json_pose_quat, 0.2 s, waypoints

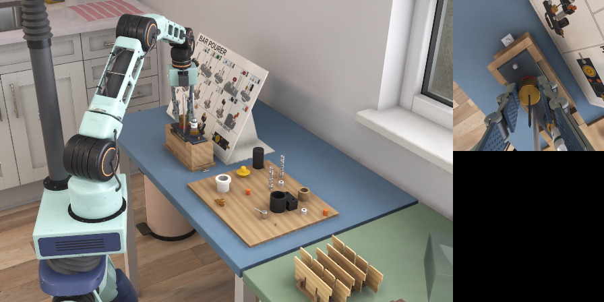R 291 544 131, 0 1 -100, 100 7 0, 29. Base. Camera 188 -1323 1001, 12 87 -48, 99 -13 1
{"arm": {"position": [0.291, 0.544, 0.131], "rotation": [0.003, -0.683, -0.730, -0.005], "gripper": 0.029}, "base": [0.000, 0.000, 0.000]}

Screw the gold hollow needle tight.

{"arm": {"position": [0.293, 0.543, 0.130], "rotation": [0.005, -0.805, -0.594, 0.000], "gripper": 0.020}}
